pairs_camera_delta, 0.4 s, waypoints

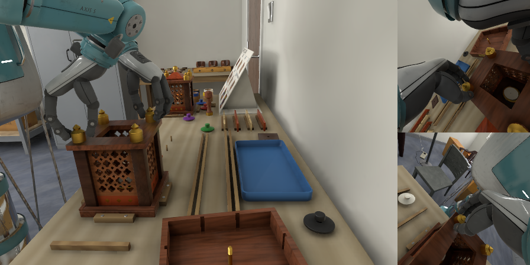R -227 -3 491, 6 94 34, -99 9 -8, 27, tips 16 26 125, 24 67 125, 7 68 125. L -109 -44 587, 5 94 34, -91 -10 40, 27, tips 15 -26 124, 24 -68 126, 6 -67 125. Base. Camera 1153, -5 -94 -34

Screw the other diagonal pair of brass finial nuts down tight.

R: position x=-1 y=+0 z=+1 rotation rx=+0.5 ry=+10.5 rz=+3.8 grip=-22 thumb thumb_x=-1 thumb_y=+3 thumb_z=+0 index index_x=+0 index_y=-4 index_z=+0 middle middle_x=+0 middle_y=-5 middle_z=+0 | L: position x=-1 y=+0 z=+1 rotation rx=+0.6 ry=+10.1 rz=+3.6 grip=-22 thumb thumb_x=+0 thumb_y=-4 thumb_z=+0 index index_x=+0 index_y=+6 index_z=+0 middle middle_x=+0 middle_y=+5 middle_z=+0 | base forward=+0 left=+0 turn_left=+0.0
